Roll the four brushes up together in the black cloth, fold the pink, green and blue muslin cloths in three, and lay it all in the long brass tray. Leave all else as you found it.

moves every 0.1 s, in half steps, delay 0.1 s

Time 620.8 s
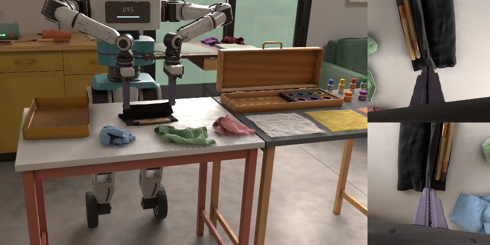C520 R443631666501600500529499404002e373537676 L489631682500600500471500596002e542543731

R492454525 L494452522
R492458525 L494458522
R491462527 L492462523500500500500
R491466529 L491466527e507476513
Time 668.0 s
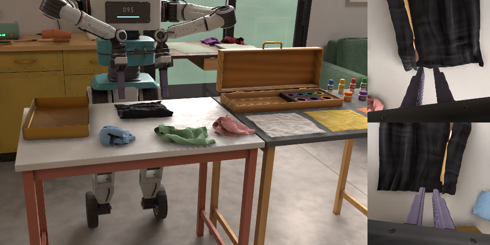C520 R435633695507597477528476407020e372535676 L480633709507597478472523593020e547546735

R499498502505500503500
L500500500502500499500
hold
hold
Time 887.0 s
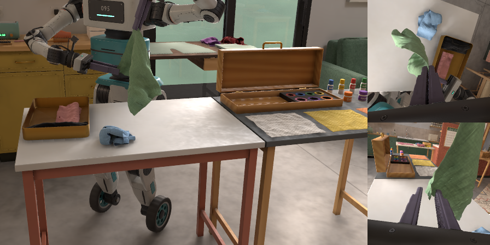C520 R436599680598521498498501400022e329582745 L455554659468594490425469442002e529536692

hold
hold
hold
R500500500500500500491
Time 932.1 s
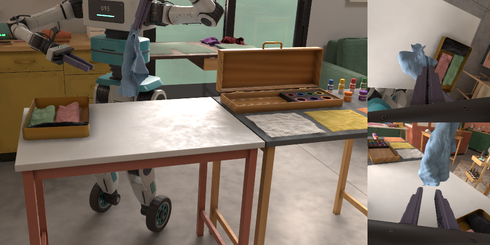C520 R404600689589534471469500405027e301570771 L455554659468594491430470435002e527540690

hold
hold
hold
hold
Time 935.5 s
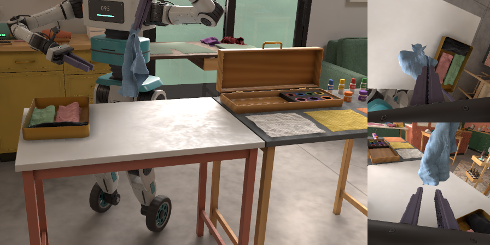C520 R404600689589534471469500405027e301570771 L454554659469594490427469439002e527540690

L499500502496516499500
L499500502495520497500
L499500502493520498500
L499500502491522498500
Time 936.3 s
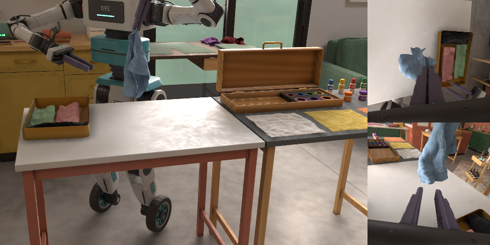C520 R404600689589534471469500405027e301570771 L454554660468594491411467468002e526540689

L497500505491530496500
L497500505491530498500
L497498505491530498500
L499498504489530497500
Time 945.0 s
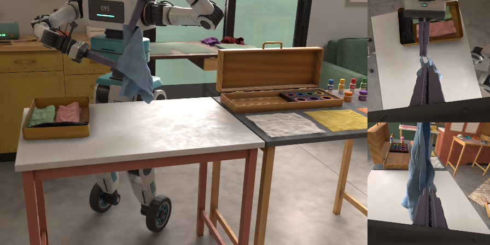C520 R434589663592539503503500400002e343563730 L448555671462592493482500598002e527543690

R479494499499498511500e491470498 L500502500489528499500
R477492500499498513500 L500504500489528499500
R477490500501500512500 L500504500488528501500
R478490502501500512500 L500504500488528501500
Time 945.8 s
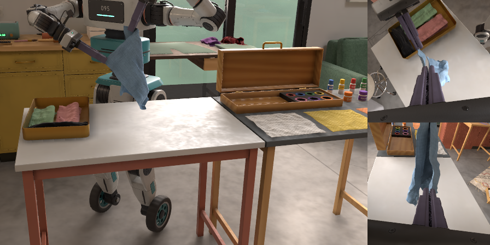C520 R423584664583555504504500400002e338551731 L448557671459591494524518595002e530545692

R469476502501500510500 L500504500488528501500
R469474502501498510500 L500504500486528502500
R471472501499498513500 L502504499488528501500
R471472501499500513500 L502504499487528499500
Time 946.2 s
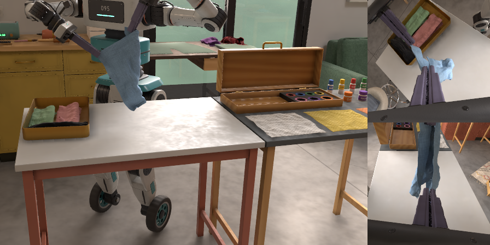C520 R417579664578562504505500400002e337544731 L448558671457590494544527586002e531546694

R471470501499500513500 L499504498487528499500
R474468505501500510500 L500504500488528501500
R479466506501500510500 L500504500486526502500
R481464507501502510500 L502504499486526502500
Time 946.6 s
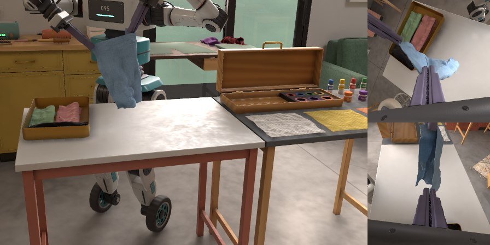C520 R411572665573568504504501400002e336537732 L448559671455589494560535572002e533546695

R484462508499502513500 L502504499487528499500e507496513
R486464508499502513500 L500506500487528499500
R487472507501500510500 L500514500486526502500
R487478507501500510500 L500524500486526502500
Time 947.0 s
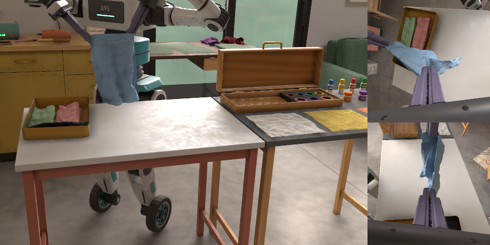C520 R407563667566575503503501400002e337530734 L448561671453588495575543551002e535546698

R484482508501502510500 L493528498488526501500
R479482508501502510500 L485530498487526499500
R479484508501502510500 L481528497485526500500
R481482507499502511500 L480528495486528502500
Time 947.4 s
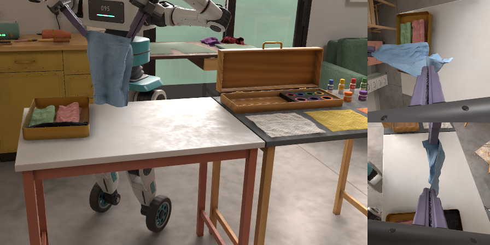C520 R404560669560580502501501400002e337525735 L444567670452587496583547530002e536546699

R485482506499502513500 L482528494486528502500
R487484506501502510500 L482526496486524502500
R493490504502500506500 L489518499492514500500
hold
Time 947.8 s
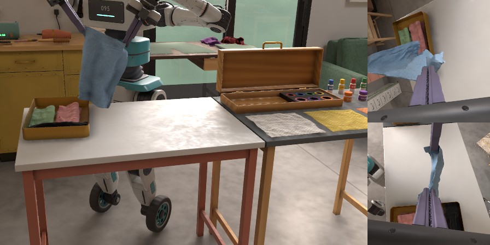C520 R401557670555584501500501400002e338521736 L441572669450586496585550513002e536547699

R500500500500500500500
R500500500
hold
hold
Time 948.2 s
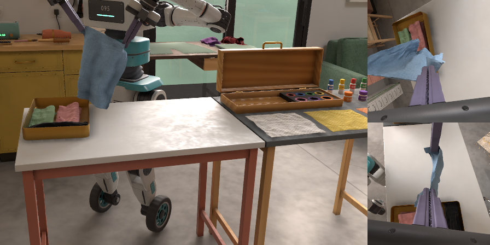C520 R402557670554584501500501400002e338521736 L441572669450586496585550513002e536547699

hold
hold
hold
hold
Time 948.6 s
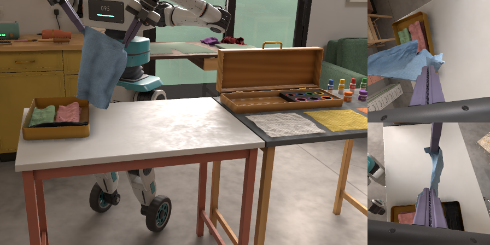C520 R402557670554584501500501400002e338521736 L441572669450586496585550513002e536547699

hold
hold
hold
hold
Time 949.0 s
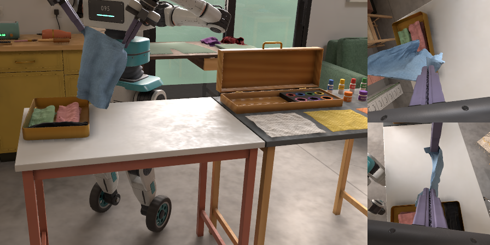C520 R402557670554584501500501400002e338521736 L441572669450586496585550513002e536547699

hold
hold
hold
hold
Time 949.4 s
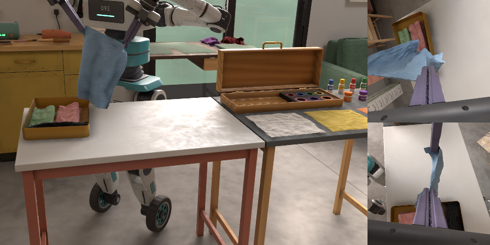C520 R402557670554584501500501400002e338521736 L441572669450586496585550513002e536547699

hold
hold
hold
hold
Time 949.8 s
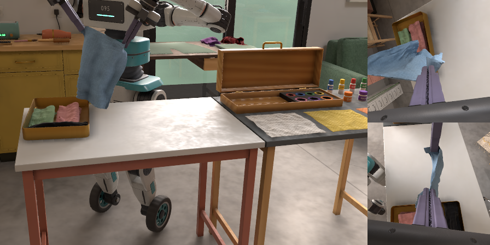C520 R402557670554584501500501400002e338521736 L441572669450586496585550513002e536547699

hold
hold
hold
hold
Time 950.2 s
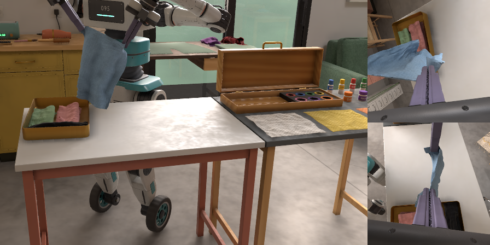C520 R402557670554584501500501400002e338521736 L441572669450586496585550513002e536547699

hold
hold
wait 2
R497494503499500504500 L493512498494510500500
R497488505500502508500 L484524496487522499500
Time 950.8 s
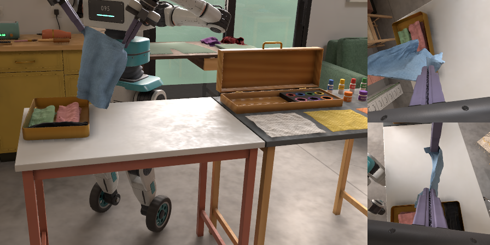C520 R401557670553585501500501400002e338520736 L440573669450586496586551510002e536547699

R499486504501502510500 L482528496485526500500
R499486502501502510500 L482526496486526502500
R501490504501502510500 L482526496486526502500
R503490503499502511500 L482526496485526500500
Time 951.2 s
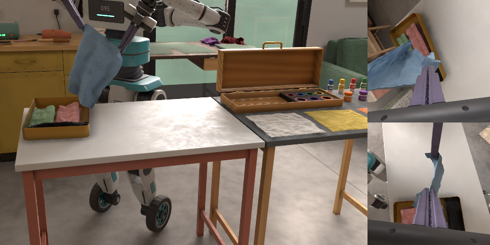C520 R401554671547589500498501400002e341517736 L436578668448585497585551486002e535549698

R505492503499500511500 L482524496485526500500
R507492502501500510500 L484524496484526500500
R508494500501502512500 L485522498484524502500
R510496499501502512500 L485520498486524502500
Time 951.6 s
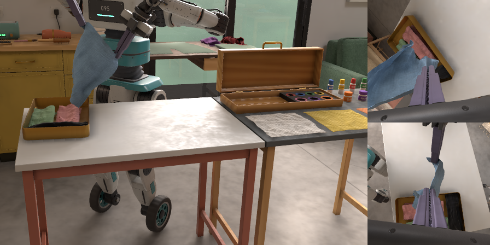C520 R403553671539592500497501400002e347513736 L432583668447585497580549464002e534550697

R508496500499502511500 L485520498485526500500
R508498500499502511500 L487518497484526500500
R510498499501502510500 L487518497484526500500
R510498499501502510500 L489516499484526502500
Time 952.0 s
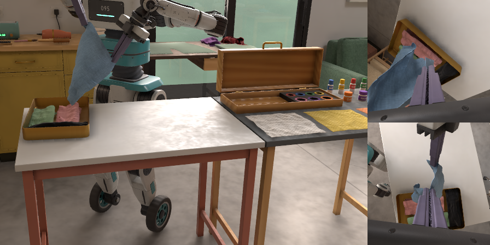C520 R405552671530595499495501400002e353511736 L429588667446584498569543441002e532552695

R510500497501502510500 L489514499484526502500
R508500498499502511500 L489512499485524500520
R504500499 L493508498492514500500
hold
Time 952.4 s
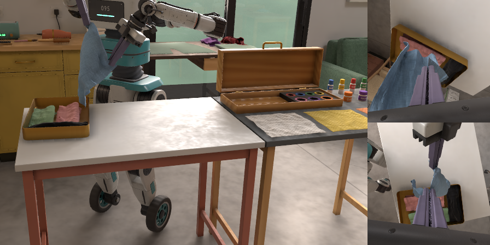C520 R406552671524597499494500400002e358510735 L427590667445584499559538429002e532553694

R500500500
hold
hold
hold
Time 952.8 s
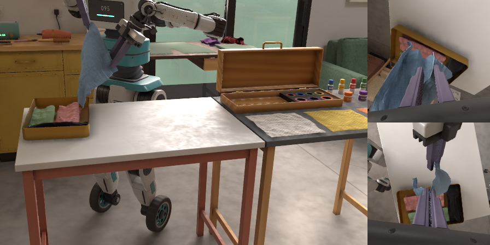C520 R406552671524597499494500400002e358510735 L427590667445584499559538429022e532553694

hold
hold
hold
hold
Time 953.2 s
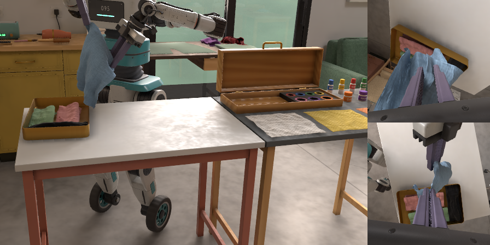C520 R406552671524597499494500400002e358510735 L427590667445584499559538429022e532553694

hold
L502498501
L509488502
L517476502500500500503
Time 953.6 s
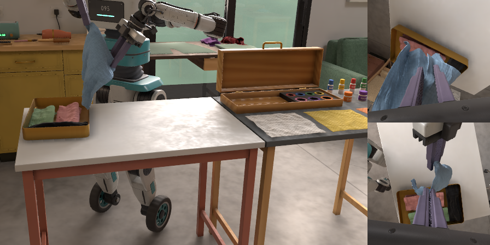C520 R406552671524597499494500400002e358510735 L429588667445584498559538429022e532553695

L526472503
L530474504
L531484506507490502500
L531494506516478506500
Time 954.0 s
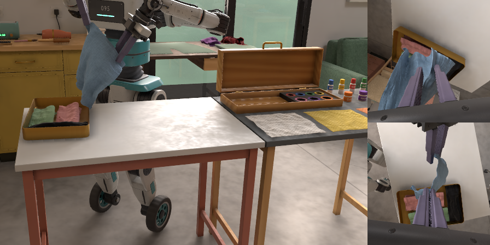C520 R406552671524597499494500400002e358510735 L434584668445583498561539432025e537549700

L531502508519474507500
L529504509519472509500
L529504509521472509500
L529502507519476507500
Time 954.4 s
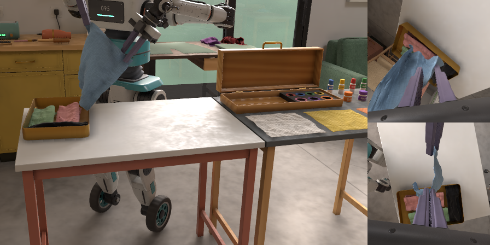C520 R406552671524597499494500400002e358510735 L442584670439579498571554455025e544543712

L518502504511486503500
L505502503
L500502500500500500500
hold
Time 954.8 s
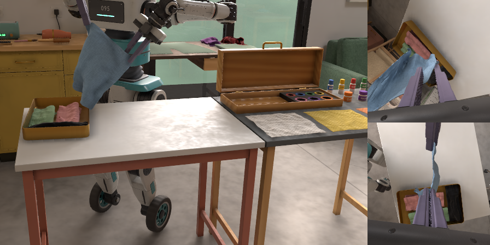C520 R406552670524597499494500400002e358510735 L443584670438579498573556460025e545541715

hold
hold
hold
hold
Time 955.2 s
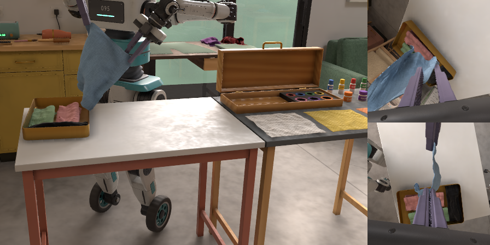C520 R406552671524597499494500400002e358510735 L443584670438579498572556460025e545541715

hold
hold
hold
hold
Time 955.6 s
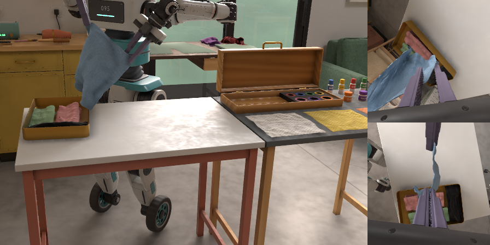C520 R406552671524597499494500400002e358510735 L443584670438579498572556460025e545541715

hold
hold
hold
hold
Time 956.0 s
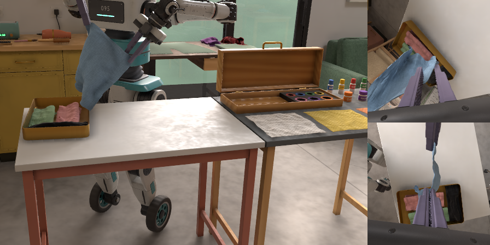C520 R406552671524597499494500400002e358510735 L443584670438579498572556460025e545541715

hold
hold
hold
hold
